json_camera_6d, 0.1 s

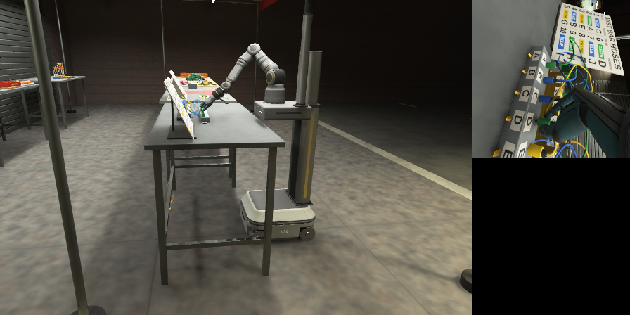R -222 -317 2029, -57 63 53, -54 20 -82, 6, tips 12 26 105, 13 51 105, 5 37 60. Base. Camera 1203, 2 -95 -31
{"arm": {"position": [-0.222, -0.317, 2.029], "rotation": [0.618, 0.753, -0.228, -0.543, 0.199, -0.816], "gripper": 0.006, "thumb": [0.012, 0.026, 0.105], "index": [0.013, 0.051, 0.105], "middle": [0.005, 0.037, 0.060]}, "base": [0.000, 0.000, 0.000]}

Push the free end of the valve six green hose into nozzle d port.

{"arm": {"position": [-0.223, -0.326, 2.027], "rotation": [0.613, 0.735, -0.289, -0.536, 0.118, -0.836], "gripper": 0.008, "thumb": [0.013, 0.025, 0.104], "index": [0.013, 0.054, 0.106], "middle": [0.005, 0.037, 0.062]}, "base": [0.000, 0.000, 0.000]}
